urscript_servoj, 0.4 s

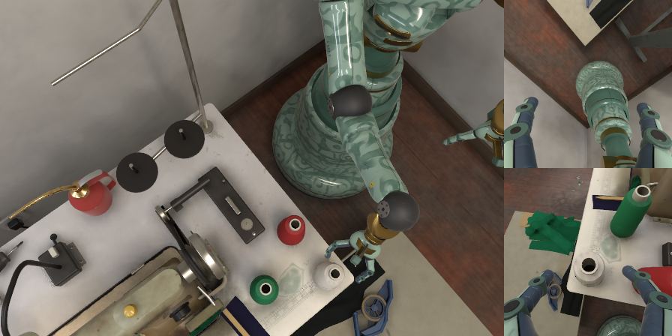R joints 55 -13 -13 65 -26 -90 134, 576 -81 152, 51 -32 -79, -53 -85 1, 60, tips 0 -36 97, 0 36 97. L joints 90 52 -76 127 -86 100 -15, 325 135 219, 0 0 -100, 0 -100 0, 83, tips 0 50 96, 0 -49 97. Torso joints 352. Camera 653 -252 1004, -28 -3 -96, -12 99 0
servoj([0.9538, -0.2219, -0.2279, 1.1337, -0.4567, -1.5695, 2.3414]) # right
rq_move(70) # right
set_thumb([0.000, -0.036, 0.097]) # right
set_index([0.000, 0.036, 0.097]) # right
servoj([1.5784, 0.9052, -1.3313, 2.2101, -1.5070, 1.7426, -0.2667]) # left
rq_move(0) # left
set_thumb([0.000, 0.050, 0.096]) # left
set_index([0.000, -0.049, 0.097]) # left
set_torso([0.352])

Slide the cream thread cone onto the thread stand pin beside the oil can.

servoj([0.9397, -0.2162, -0.2219, 1.0740, -0.4579, -1.5002, 2.3707]) # right
rq_move(69) # right
